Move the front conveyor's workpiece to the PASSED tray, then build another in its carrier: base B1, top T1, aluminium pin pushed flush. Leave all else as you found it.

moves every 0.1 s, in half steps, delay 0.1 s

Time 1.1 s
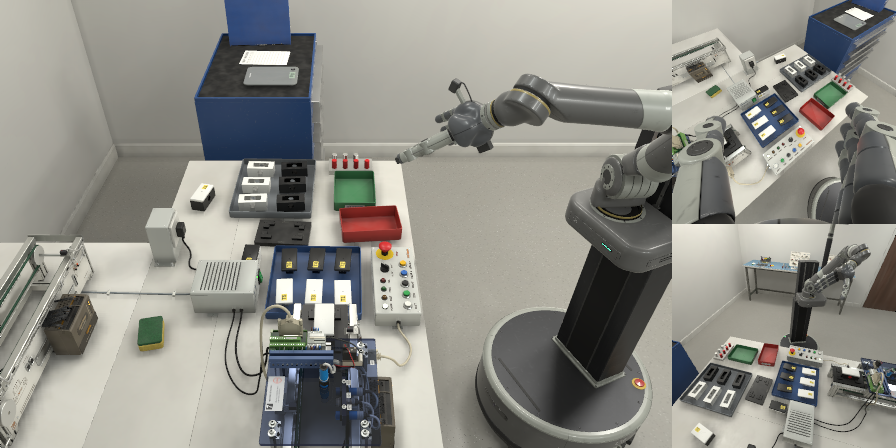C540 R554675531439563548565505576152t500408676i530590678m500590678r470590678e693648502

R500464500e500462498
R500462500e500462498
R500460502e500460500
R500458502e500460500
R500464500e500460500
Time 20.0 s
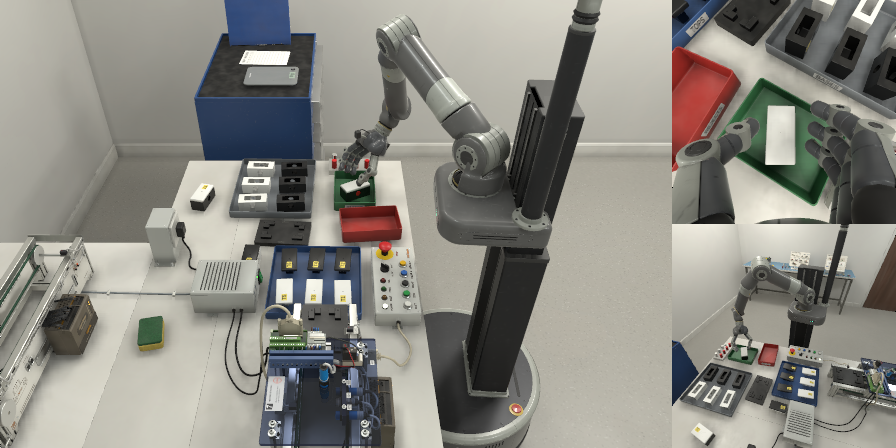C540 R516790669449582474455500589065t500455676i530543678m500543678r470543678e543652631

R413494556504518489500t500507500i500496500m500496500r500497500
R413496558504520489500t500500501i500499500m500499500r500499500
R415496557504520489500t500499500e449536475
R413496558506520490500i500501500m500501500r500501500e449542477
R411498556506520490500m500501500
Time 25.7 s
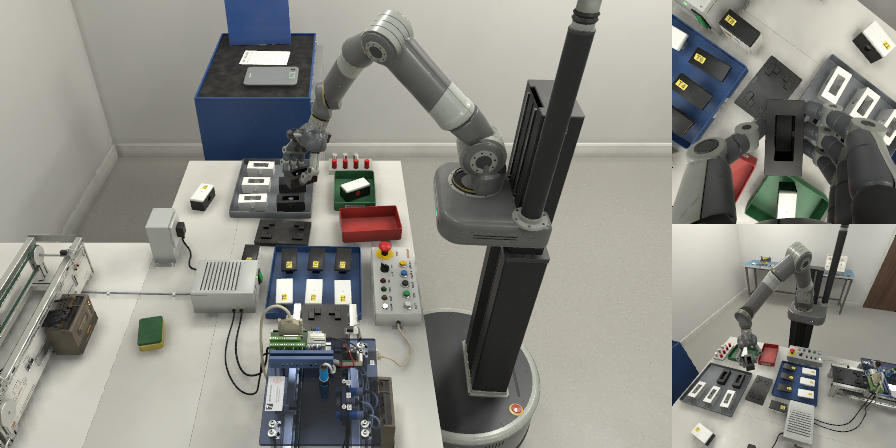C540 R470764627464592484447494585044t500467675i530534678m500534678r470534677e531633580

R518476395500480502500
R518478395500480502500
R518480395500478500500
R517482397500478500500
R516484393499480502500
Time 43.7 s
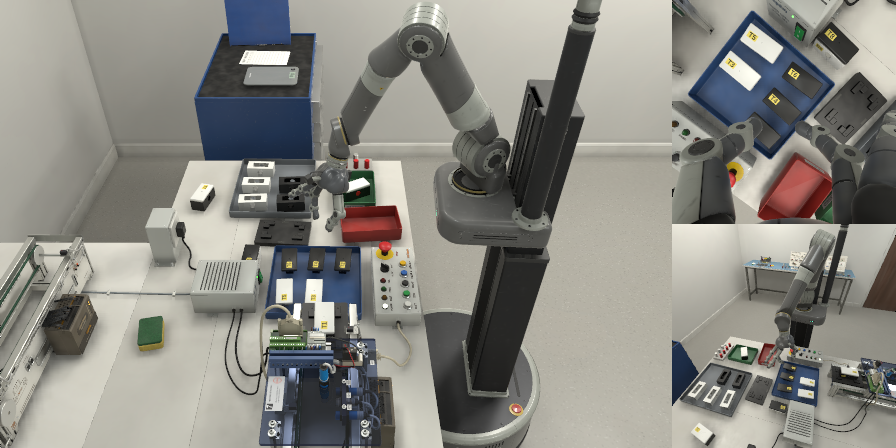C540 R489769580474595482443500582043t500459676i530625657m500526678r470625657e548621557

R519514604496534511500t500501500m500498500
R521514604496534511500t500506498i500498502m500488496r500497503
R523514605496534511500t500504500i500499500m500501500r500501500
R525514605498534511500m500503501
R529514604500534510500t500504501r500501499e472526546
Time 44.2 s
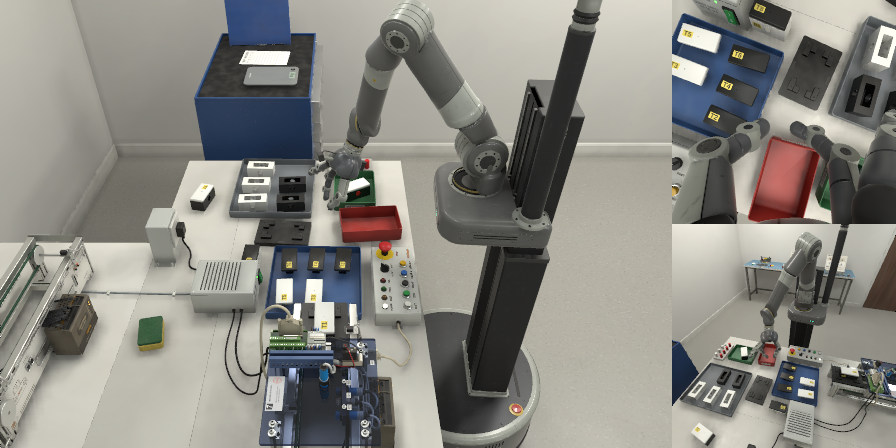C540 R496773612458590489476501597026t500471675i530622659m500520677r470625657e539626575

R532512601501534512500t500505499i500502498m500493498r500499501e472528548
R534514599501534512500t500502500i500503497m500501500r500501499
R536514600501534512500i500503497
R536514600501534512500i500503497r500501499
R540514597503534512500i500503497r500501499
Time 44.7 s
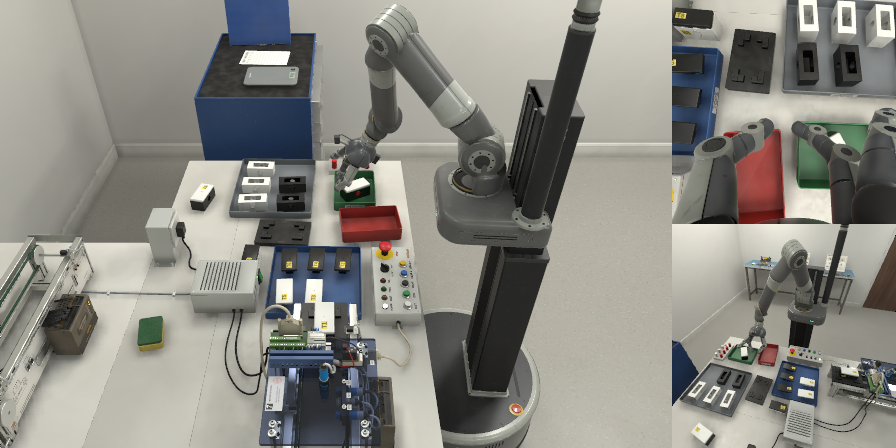C540 R504777638448585502505500600024t500474676i530618663m500522678r470624658e533632587

R543514595503534512500i500503497
R545514594505534511500r500502498
R547516594505534511500i500505496
R549516593505534511500i500506495
R549514593506536509500i500505496
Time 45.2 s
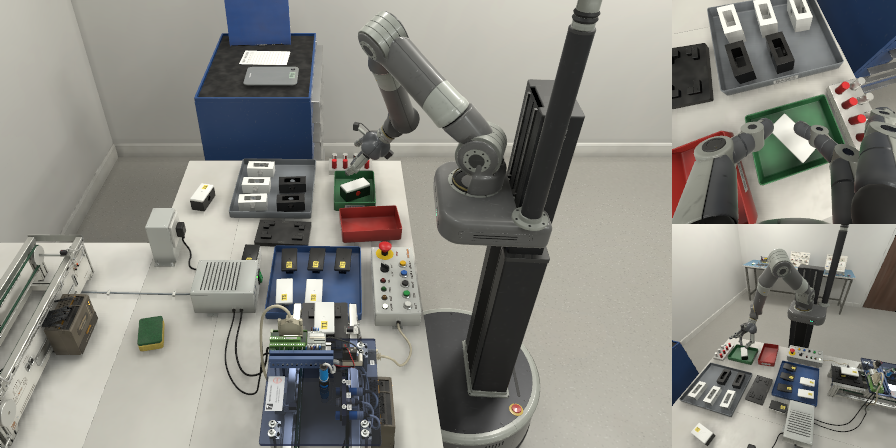C540 R516781665443579522537500593027t500474676i530616664m500524678r470623659e530643604

R552514588506536509500i500505496
R554514588509534510500i500505496r500503497
R556514587508534508500i500505496
R558514587508534508500
R559514583510534508500
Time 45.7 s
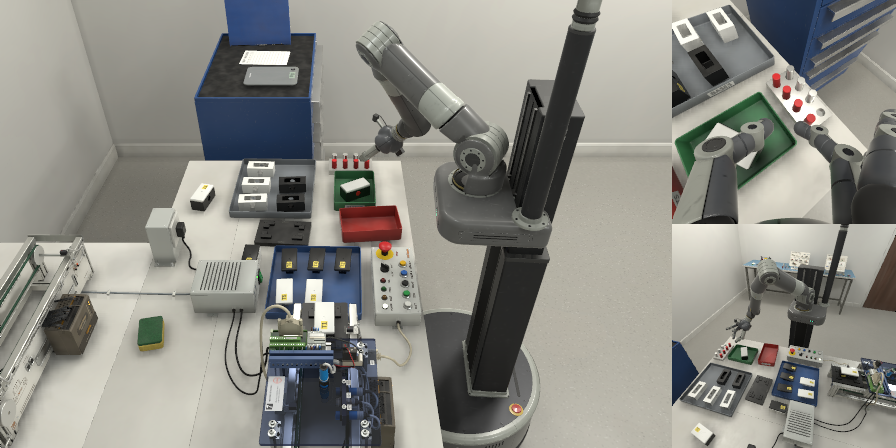C540 R531785691447572544565500576027t500474676i530623658m500524678r470623659e529654618

R559514583510534506500
R552512572508530506500i500502498
R539508552507522504500
R524504531504514501500
R507502513i500503497
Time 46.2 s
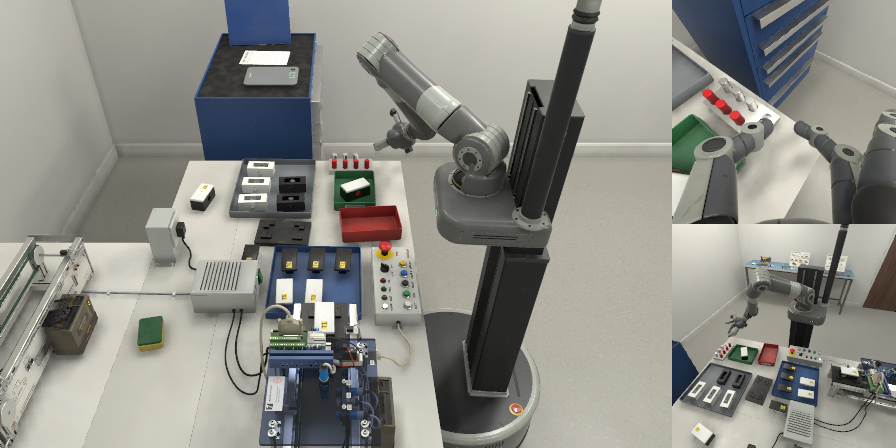C540 R546788712457565563583501556027t500474676i530623659m500524678r470622659e530665628

R500500502502502500500e502500501
R500500498
hold
hold
hold
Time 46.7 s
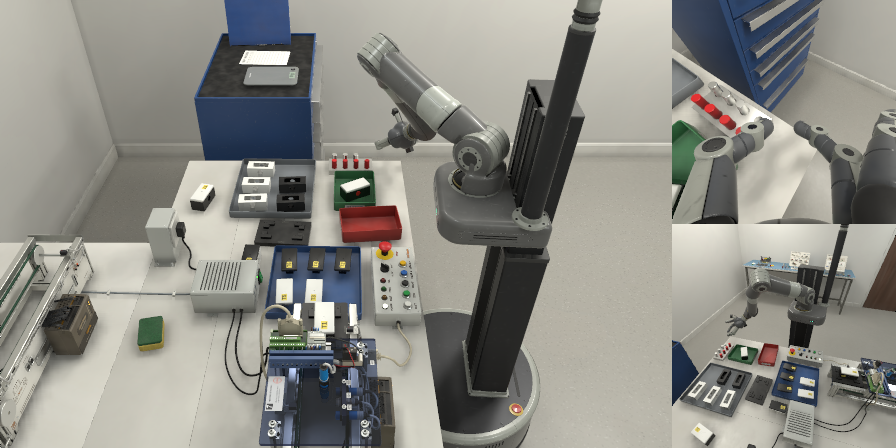C540 R547788714459565565585500553027t500474676i530623659m500524678r470622659e531666629

B501500500
B509500500
B524500500
B539500500
B547500501
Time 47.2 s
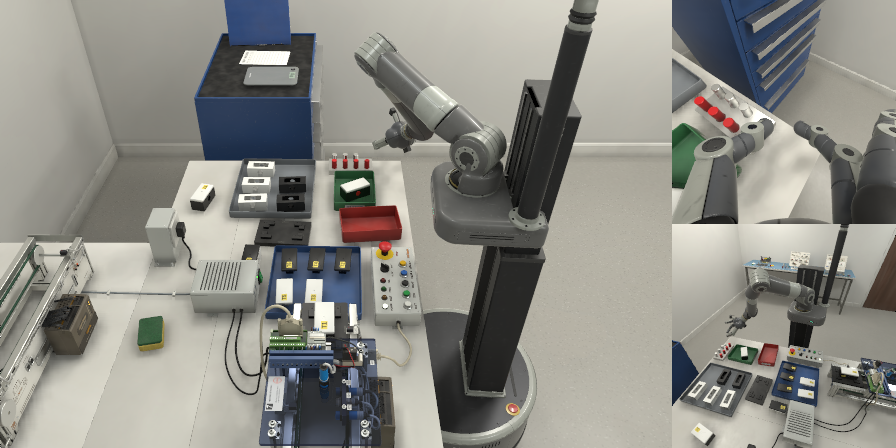C540 R543788714459564565585500553027t500474676i530623659m500524678r470622659e526666629

B547500501
B539500500
B526500500
B511500500
R504498499
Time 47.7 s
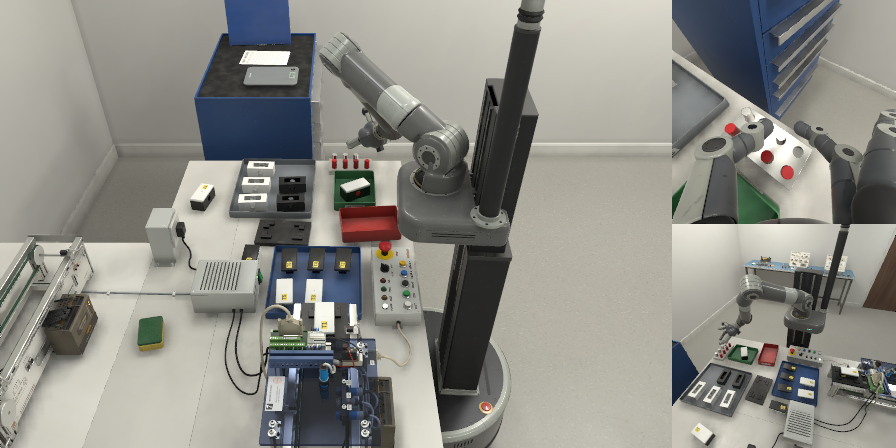C540 R520789716459565564584500554027t500474676i530623659m500524678r470622659e504666630

hold
hold
hold
hold
R500502500
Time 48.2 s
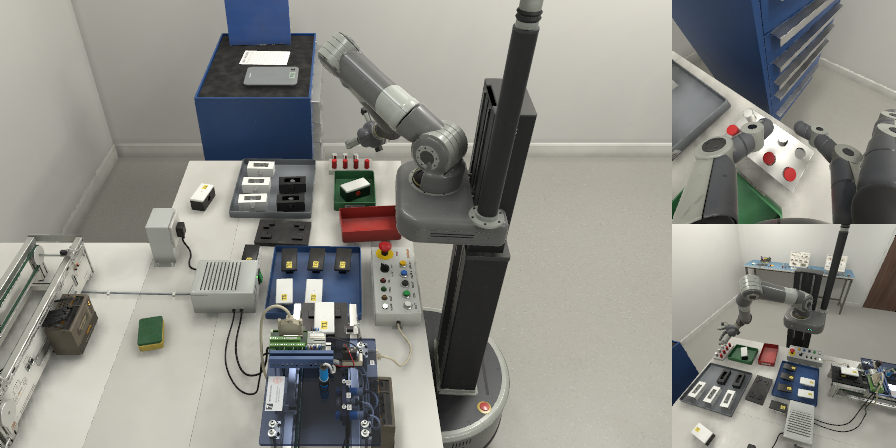C540 R520788716459565565584500554027t500474676i530623659m500524678r470622659e503666630

R500520500
R500538500
R502550500
R500552500
R500544498
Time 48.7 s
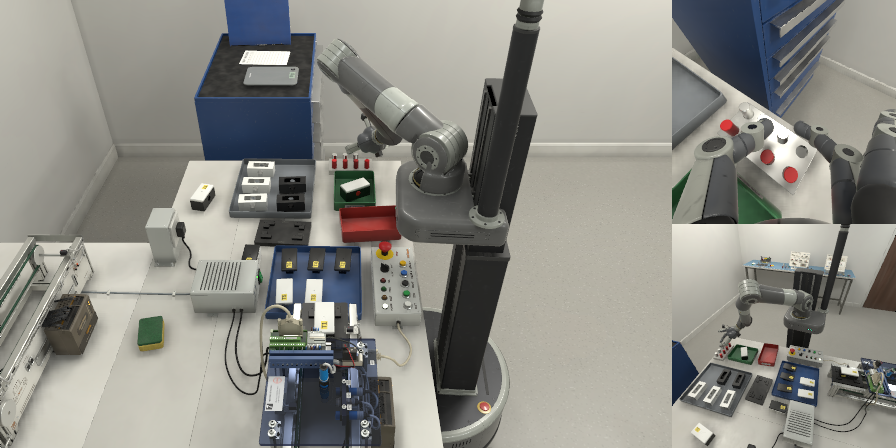C540 R520796716459565564584500554027t500474676i530623659m500524678r470622659e502673633

R501530498
R502514500
hold
hold
Rt500504500i500502498m500496500r500502498
Rt500505500m500495500
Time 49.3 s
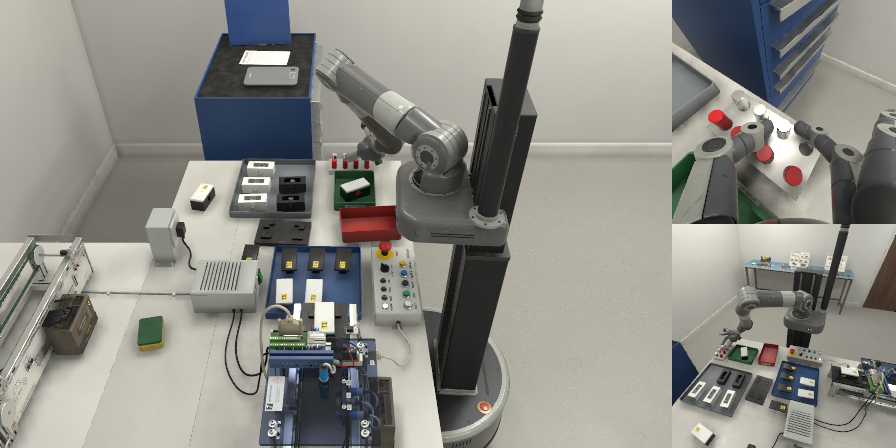C540 R520803716459565565584500554026t500474676i530622659m500524678r470622659e501679635

Rt500505500
Rt500505500m500496500
Rt500506498i500502498m500490497r500502498
Rt500513495i500498501m500479491r500499501
R500498500t500516493i500494505m500474488r500494504
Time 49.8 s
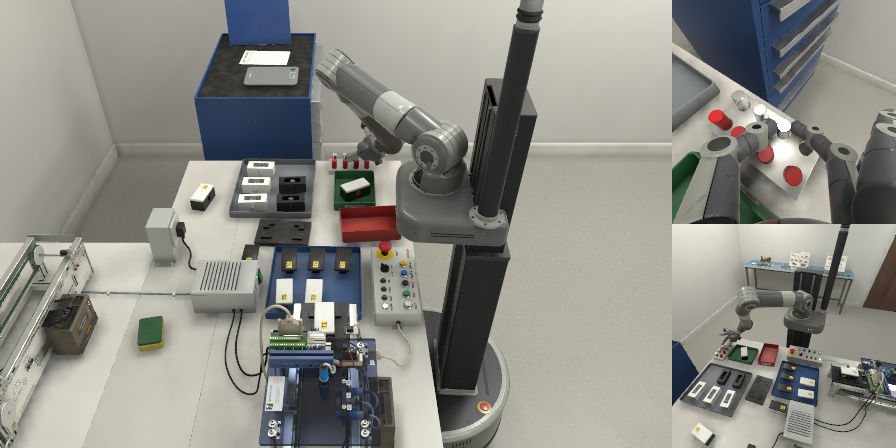C540 R520803716459565565584500554015t500480676i530621661m500518678r470621661e501679635

R500484500t500514494i500493505m500478490r500492506
R500468500t500514495i500494504r500492506
R500454500i500496503r500492505
R500448500i500499500r500492505
R500454500r500492505
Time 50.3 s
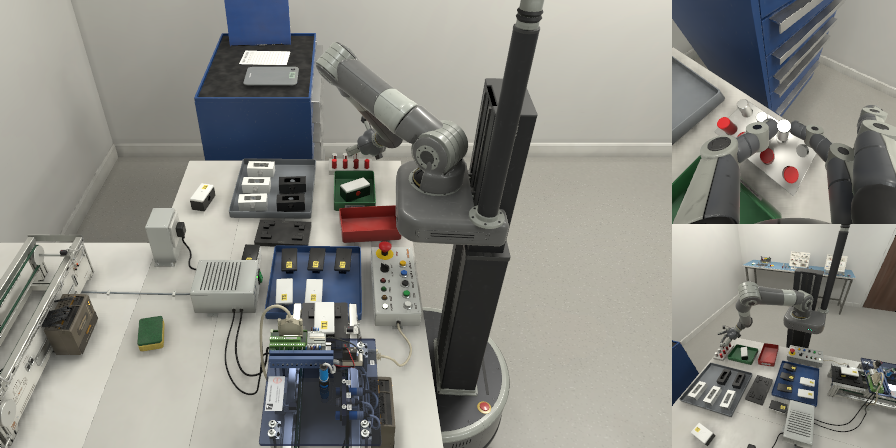C540 R520795716459565565585500553013t500480675i530607671m500517677r470609669e501674633

R500466500i500501499m500478491r500492505
R498484500i500494503r500493504
hold
R500498500500500502500t500513495i500493504m500480491
Rt500512495i500494503m500480492r500498501
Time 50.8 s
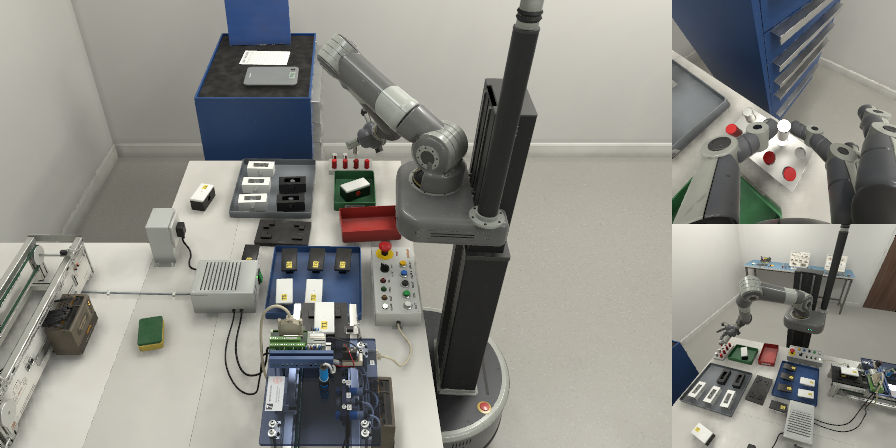C540 R520789716459565564584500554013t500481675i530602673m500517677r470599675e502667630

Rm500481492
R499498496
R492492475495498495500i500497501r500499500
R486482450487496491500i500497501e502446465
R482474424480494486500r500499500
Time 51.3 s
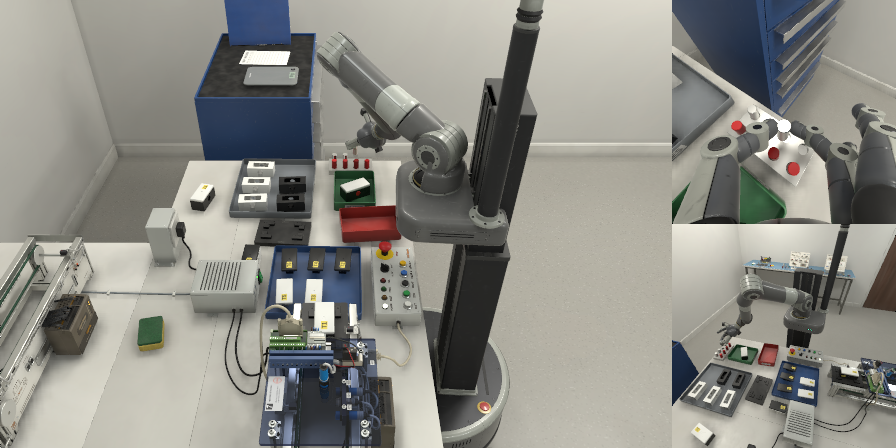C540 R518787710460568561584500555013t500480675i530595676m500517678r470597675e503661627

R478470409475492483500r500497501
R475468403475492481500
R474470401475490481500
R474470401475490481500e545412432
R474472401475492481500e557416437
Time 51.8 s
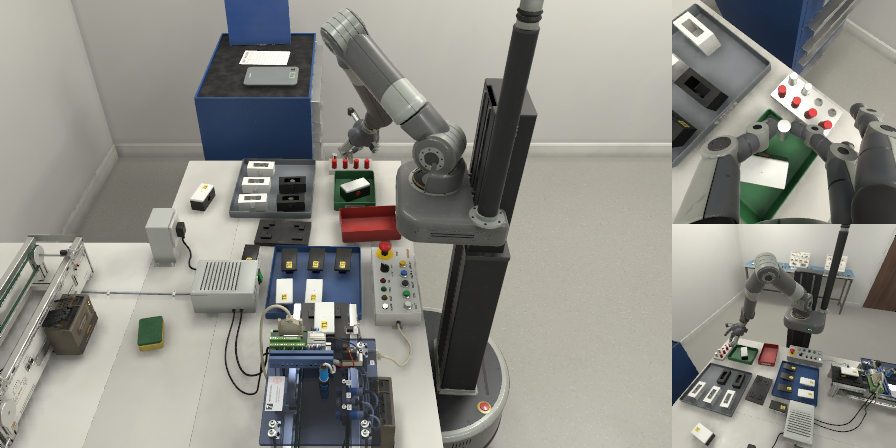C540 R512780686468584543580500560013t500481675i530595676m500517678r470595676e506642610

R476474407477492483500
R479478412479492482500
R480480418480492484500
R480482425482492486500e523472451
R480484427484494485500e495486437
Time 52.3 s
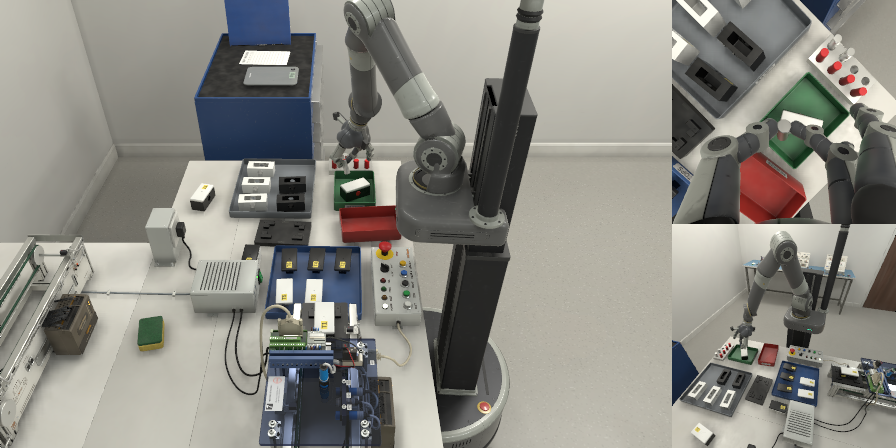C540 R507774661479595524575500566013t500481675i530595676m500517678r470595676e521624596

R479484421484494485500e490492432
R480484416484492485500e499490436
R481484412482492484500e507490445
R477484405481492482500e513488450
R476484399483492481500e511492450
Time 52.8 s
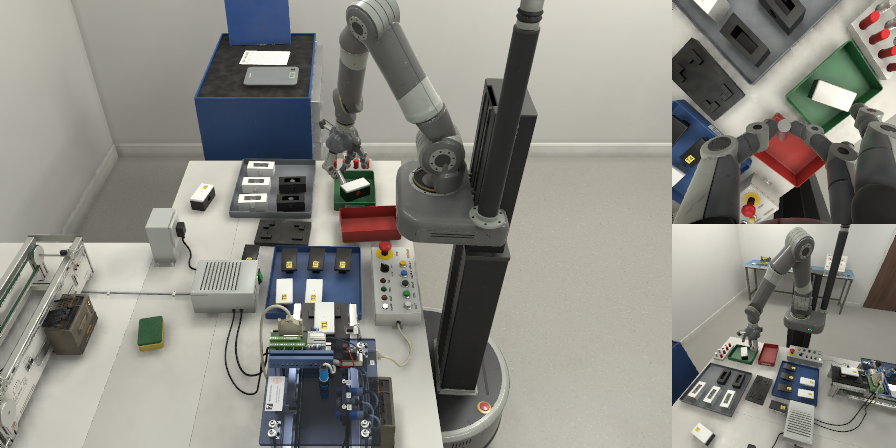C540 R501769638491599509571500571013t500481675i530595676m500517678r470595676e522620579

R476484399483492481500e503496446
R477486396483492481500
R475488397483490481500
R475488397483490481500
R477490395486492483500
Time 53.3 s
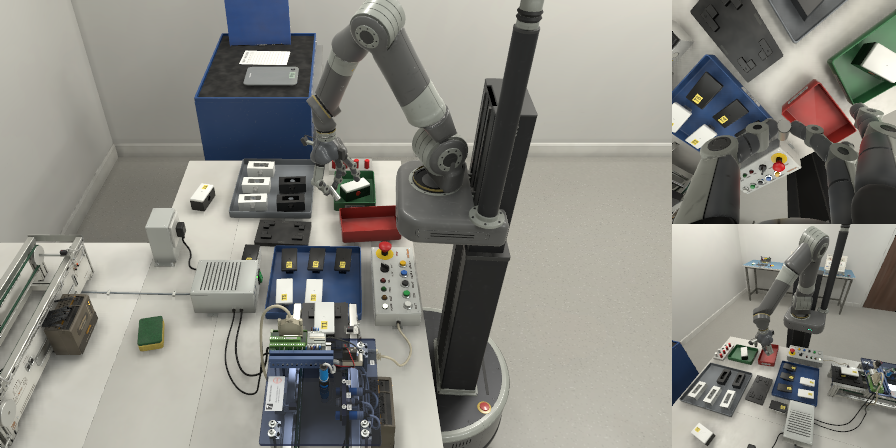C540 R495765609508600494565500576013t500481675i530595676m500517678r470595676e524618564

R477490395486492483500
R477492395486492483500
R475492397486492485500
R477494395486492485500
R479496394488490484500
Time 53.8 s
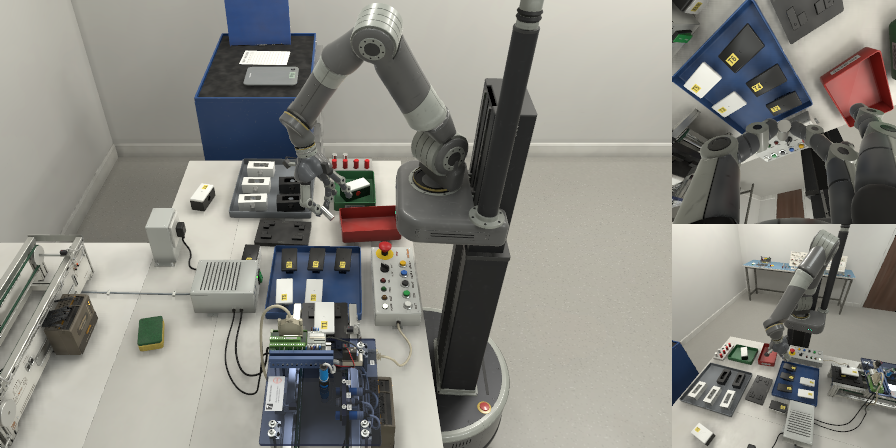C540 R488763577525595483558499582013t500481675i530595676m500517678r470595676e523621551

R477496395488490484500
R477498395488492486500
R479498394489492488500
R479500394491492488500
R479500394490492486500
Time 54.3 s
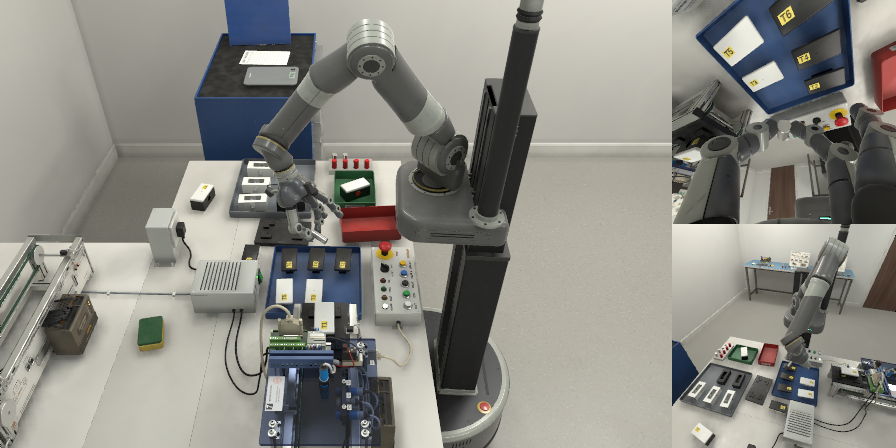C540 R483762550538590478551499586013t500481675i530595676m500517678r470595676e519625543

R479502394491492488500
R479504396491494490500
R481504396491492490500
R481506394493492489500
R481508394493494489500
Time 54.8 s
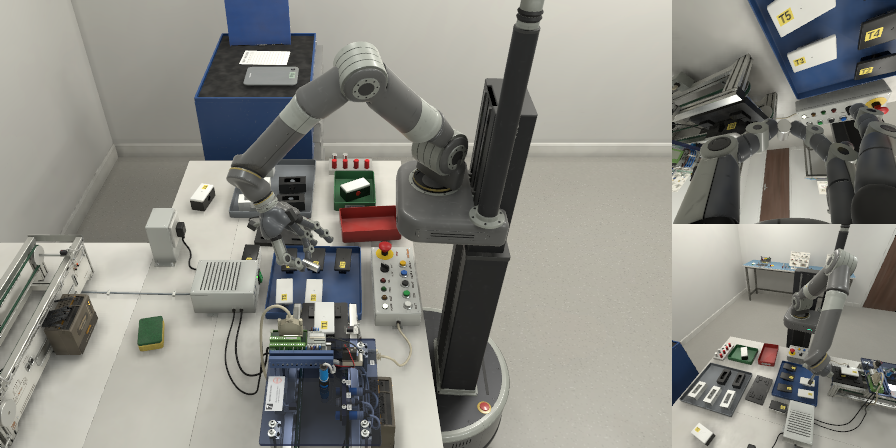C540 R478762521550583476544499590013t500481675i530595676m500517678r470595676e514634533

R481508394494492491500
R481508396494492491500
R482510397494494491500
R483510412496494493500
R488506433497496497500e489538472
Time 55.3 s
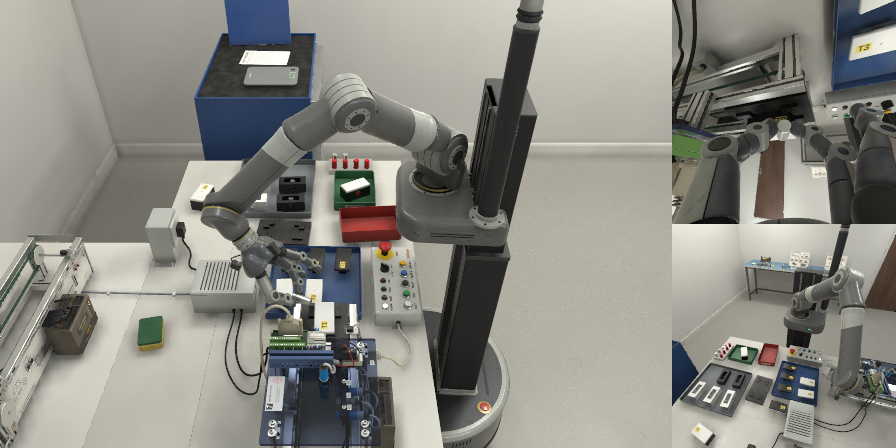C540 R473765492559577478537499593013t500481675i530595676m500517678r470595676e507647523

R493504461496498499500
R497502486
R498498499
hold
hold
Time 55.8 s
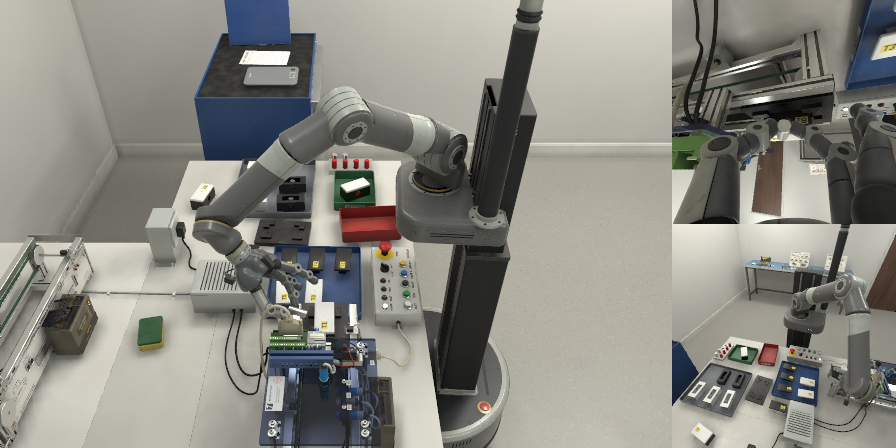C540 R471765484561576478535500594013t500481675i530595676m500517678r470595676e505652519

R503514497
R505528495
R509532494
R512528497
R516518500
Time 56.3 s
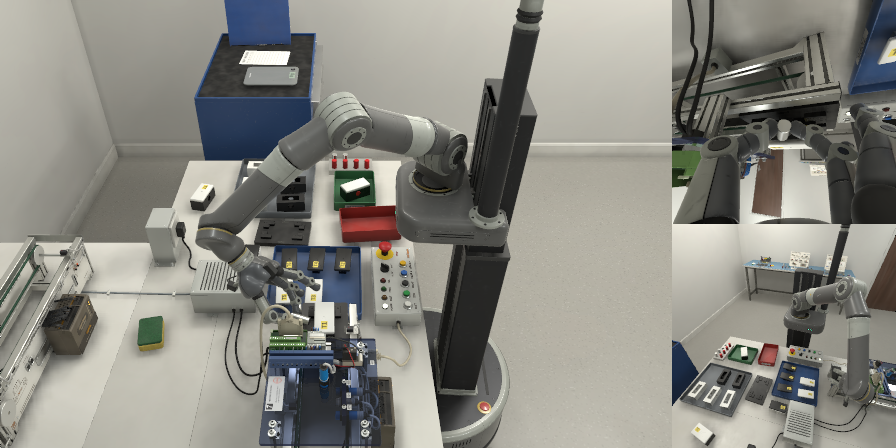C540 R473771483561576477535500594013t500481675i530595676m500517678r470595676e505655517

R517508502
R513502503
R507500504
R504500501500490500500
R501500496500476500500
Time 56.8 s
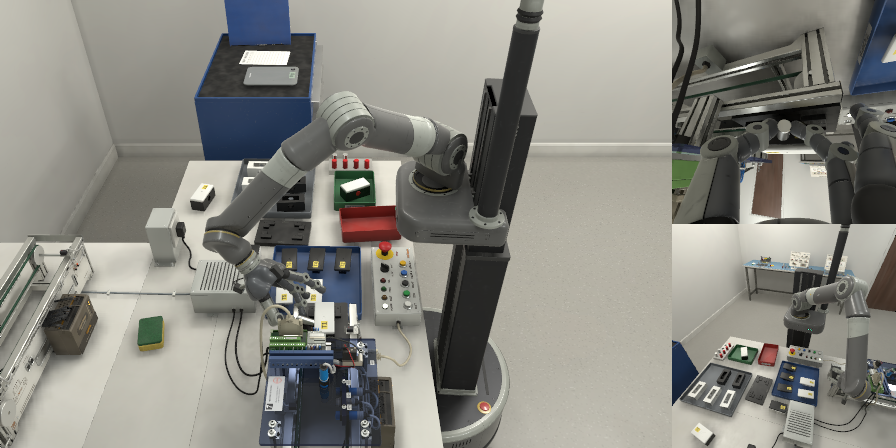C540 R476773484561576478534500594013t500481675i530595676m500517678r470595676e506654517

R499500488500468500500
R499500486500466500500
R500500484500464500500
R504498483500466500500
R508500490502480500500
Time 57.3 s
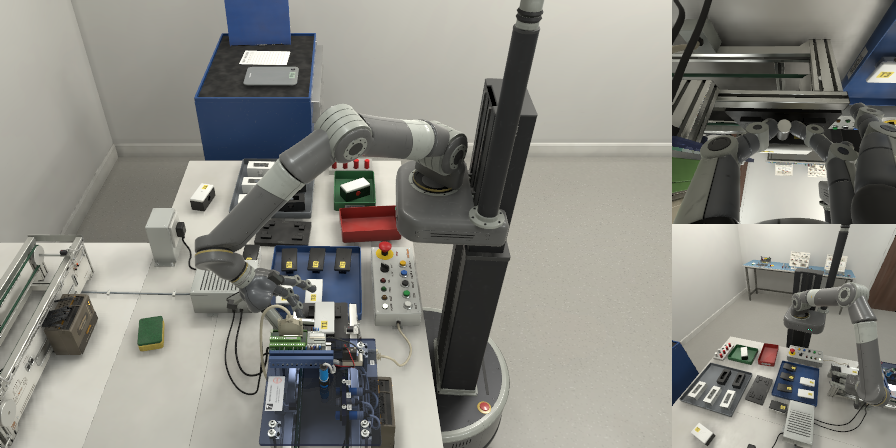C540 R476773480564576498503500600013t500481675i530595676m500517678r470594676e504660513

R510500498
R506500501
hold
hold
R513498501
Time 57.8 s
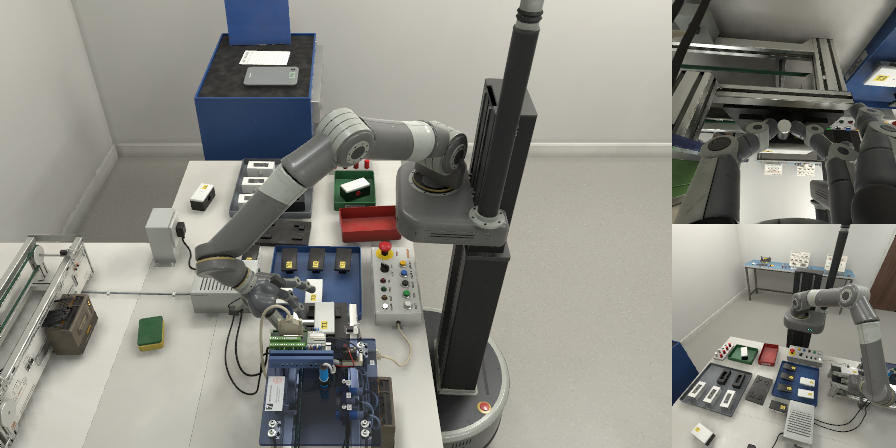C540 R478773480565576502498500600013t500481675i530595676m500517678r470594676e505661511

R521498501t500509497m500485494
R516498500t500503499m500495498
R504500501t500499500m500501500
R499500502500500498500t500498500m500502500
Rt500497500m500502500
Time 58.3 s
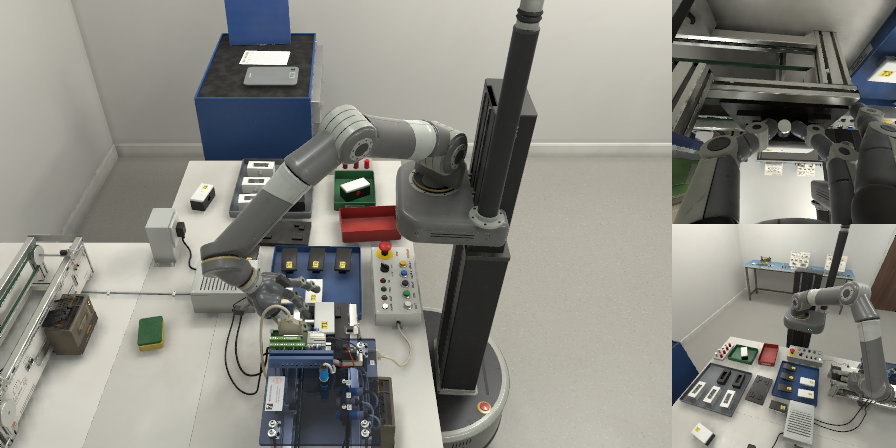C540 R481773480565576502498500600016t500479675i530595676m500519678r470594676e507659511

R500500500
hold
Rt500499500i500514493m500502500r500514493
R498500500t500499500i500520489r500520489
R486500501t500499500i500522486r500519488
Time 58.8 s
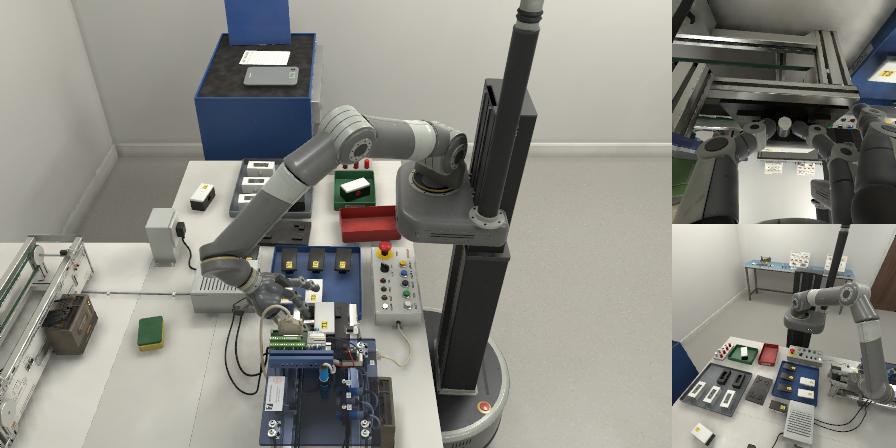C540 R481773480565576501498500600021t500477676i530602673m500521678r470602673e506660511

R476500502500500502500t500504500i500518486m500496500r500519486
R475498506500506510500t500506498i500509492m500490497r500511492
R481494515498512519500t500502500i500506495m500498500r500508494
R493494524499508515500t500506498i500501499m500491497r500501499
R505500530t500513495i500496503m500480492r500497503
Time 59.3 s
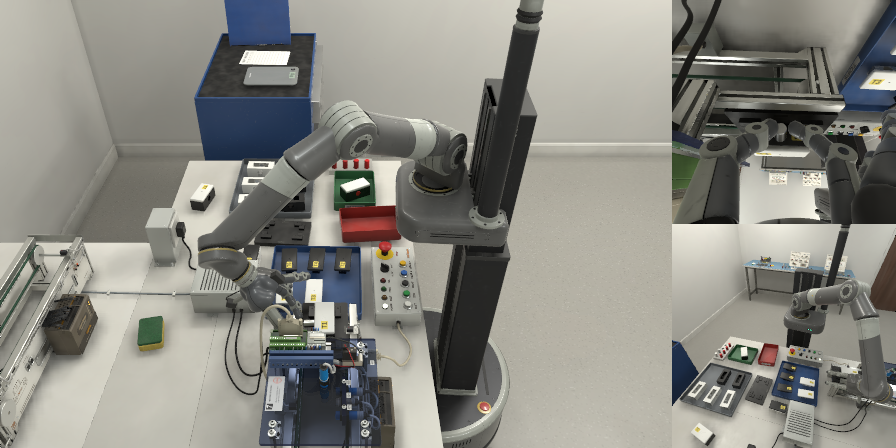C540 R475772482558581498503500600013t500480675i530624658m500516677r470624658e507657512

R514502517t500501500i500501500m500497500r500501499
R522500507t500496503i500503498m500509504r500503497
R529498501t500494503
R527500500
R523500501
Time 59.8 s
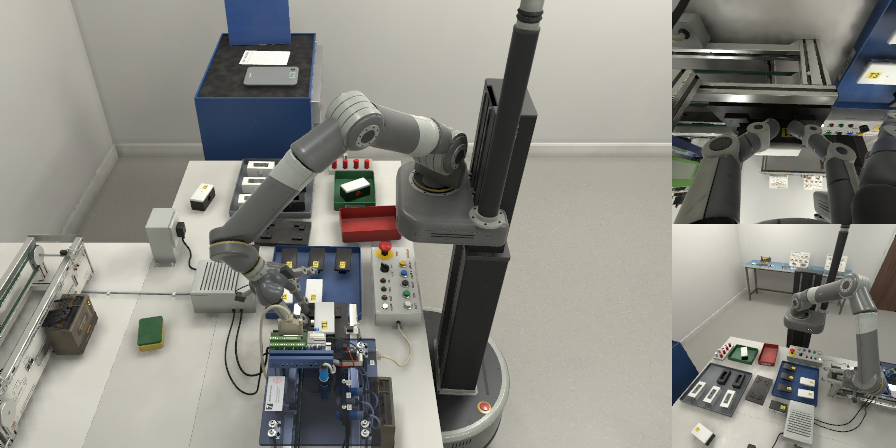C540 R480773485558582498503500600011t500481676i530625657m500516678r470624657e510652513

R517500502
R510500500
hold
hold
R485492499500500500500
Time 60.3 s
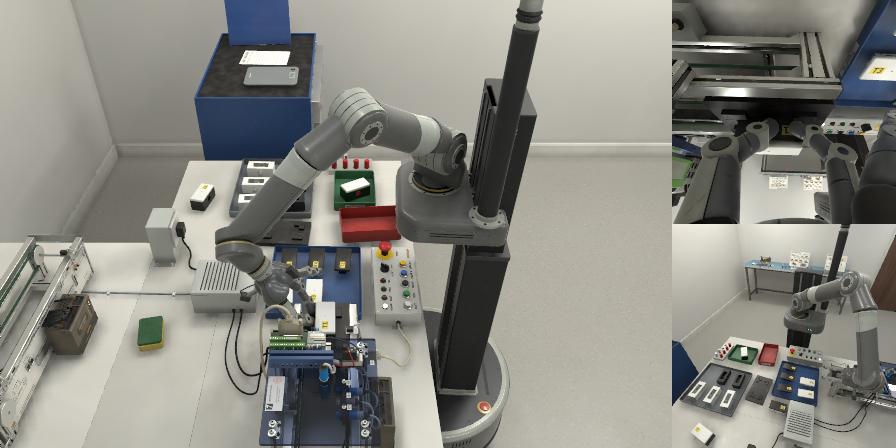C540 R483773485557582498503500600013t500481676i530625657m500517678r470625657e512650513

R469482501499500502500t500494500m500505500
R458462504500498510500t500487500m500513500
R458442506500498518500t500480500m500520500
R466430506499496523500t500482500m500518500
R473430507499496523500m500512500
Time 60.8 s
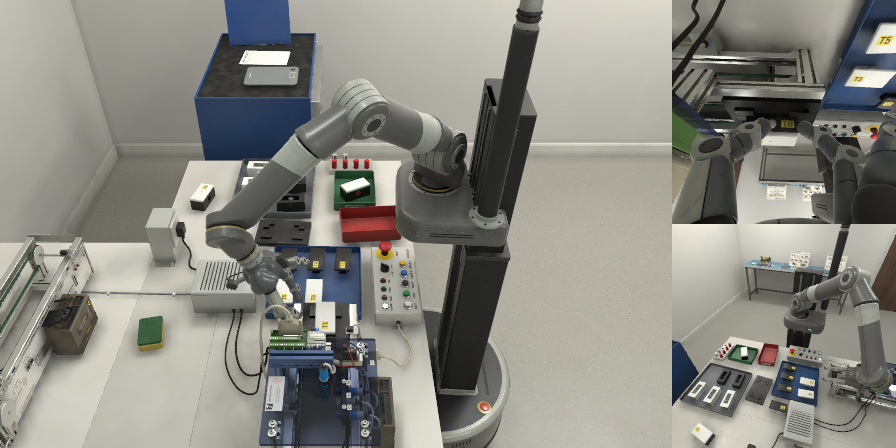C540 R474763486549587499502500600042t500466676i530625657m500532678r470625657e514646515

R479446505502496518500
R484466504501498512500t500497500
R494484499501498506500
R498494500
R500500500500500500500
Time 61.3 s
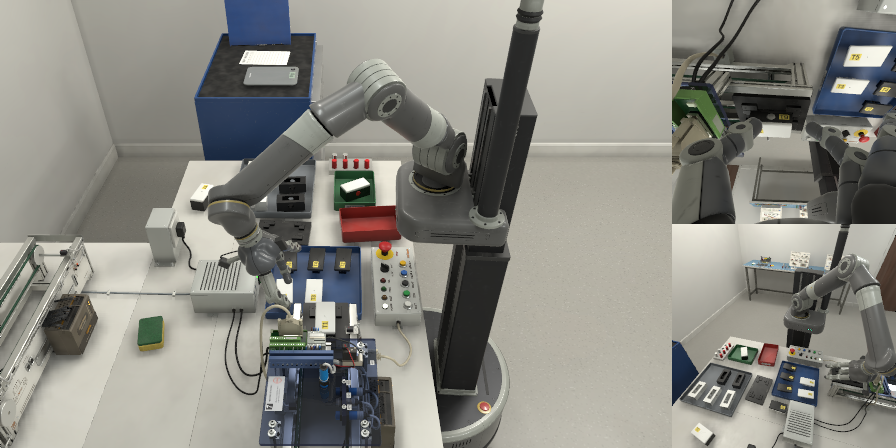C540 R469752487538593500499500600059t500458676i530625657m500540678r470625657e522637519

hold
hold
hold
hold
hold
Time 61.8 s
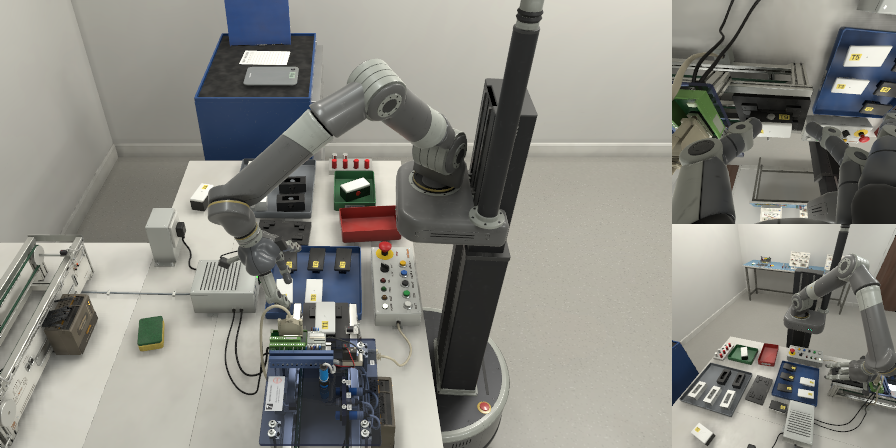C540 R469752487538593500499500600059t500458676i530625657m500540678r470625657e522637519

hold
hold
hold
hold
hold
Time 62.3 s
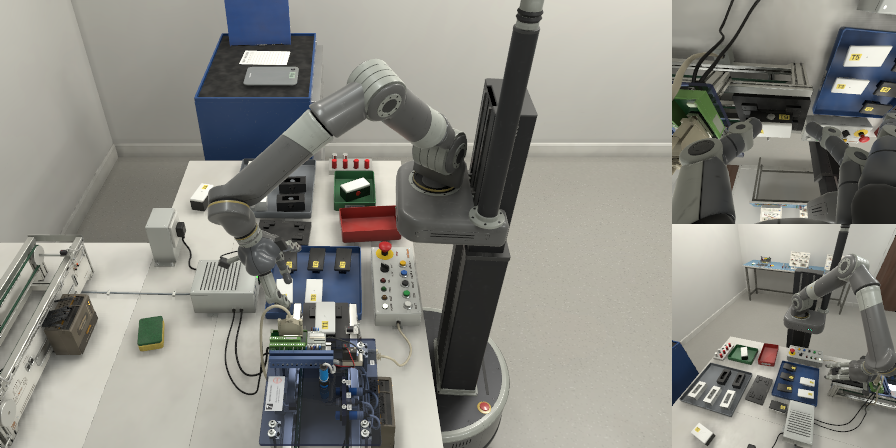C540 R469752487538593500499500600059t500458676i530625657m500540678r470625657e522637519

done
